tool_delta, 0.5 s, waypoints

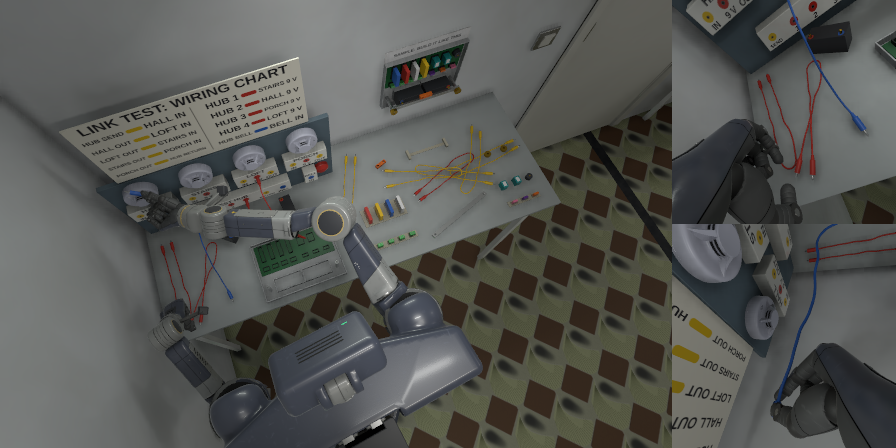R -535 1004 468, -85 -29 45, -37 92 -10, 0, tips 15 37 124, 16 54 126, 7 45 63, -10 42 57, -22 41 52. L -499 1335 194, 10 98 -15, 49 -18 -85, 14, tips 17 -26 107, 17 -67 108, 6 -43 74, -10 -40 66, -21 -39 59. Base. Camera 1474, -3 93 36, 100 3 0

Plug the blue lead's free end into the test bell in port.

R493468513500500500501t501509497i501491497m500500500r500500500l501499501 L500500500500500500501t500500500i501500500m500500500r500500500l500500500 B500500500
